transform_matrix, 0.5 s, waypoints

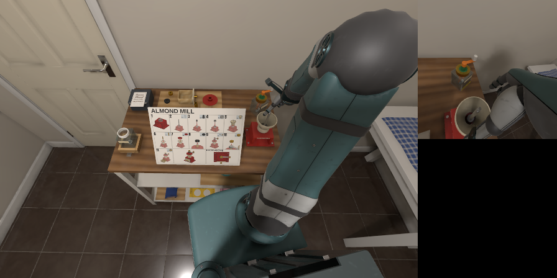R 475 -225 1096, 14 29 -95, 53 -83 -18, 71, tips 15 -12 123, 15 105 124, 7 44 74. Base. Head -12 58. Camera 7 159 1703, 51 -10 -85, -20 -98 0
matrix: 0.839 0.526 0.141 0.475 0.473 -0.832 0.289 -0.225 0.269 -0.176 -0.947 1.096; gripper: 0.071; thumb: 0.015 -0.012 0.123; index: 0.015 0.105 0.124; middle: 0.007 0.044 0.074
base: 0.000 0.000 0.000
head: -0.202 1.019

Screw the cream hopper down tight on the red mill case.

matrix: 0.669 0.738 -0.087 0.482 0.735 -0.641 0.221 -0.212 0.108 -0.212 -0.971 1.082; gripper: 0.041; thumb: 0.015 0.009 0.124; index: 0.015 0.082 0.125
head: -0.200 1.020
